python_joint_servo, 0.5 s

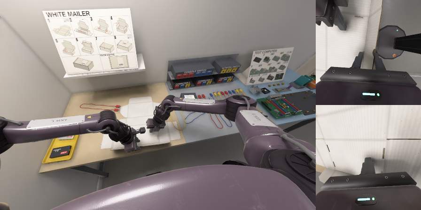R joints 60 35 -89 93 -56 -14 141, 439 -41 16, 3 35 -94, -4 -94 -35, 0. L joints 80 37 -112 115 -53 -13 69, 350 52 56, -1 -26 -97, -100 5 0, 34. Torso joints 834. Base. Camera 127 -17 688, 61 -14 -78, -22 -98 0
right.servo_j([1.050, 0.612, -1.555, 1.626, -0.977, -0.237, 2.456])
right.gripper.move(0.000)
left.servo_j([1.404, 0.642, -1.946, 2.003, -0.926, -0.231, 1.207])
left.gripper.move(0.034)
torso.move(0.834)
base.move(0.000, 0.000, 0.000)

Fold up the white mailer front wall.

right.servo_j([1.041, 0.604, -1.564, 1.611, -0.976, -0.231, 2.449])
right.gripper.move(0.003)
left.servo_j([1.404, 0.645, -1.945, 1.998, -0.923, -0.229, 1.201])
left.gripper.move(0.029)
